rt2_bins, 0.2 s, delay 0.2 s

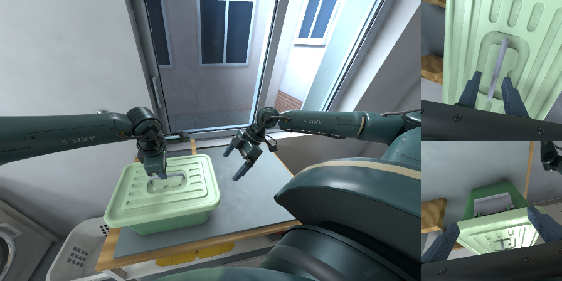R 358 -323 237, 20 46 -87, -91 41 1, 110. L 455 -110 255, 21 -10 -97, -88 40 -24, 34. Base. Camera 100 -51 609, 66 -47 -58, -58 -82 0

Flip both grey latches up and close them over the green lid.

0 129 130 124 128 128 128 1 146 166 125 106 153 125 73 128 128 128
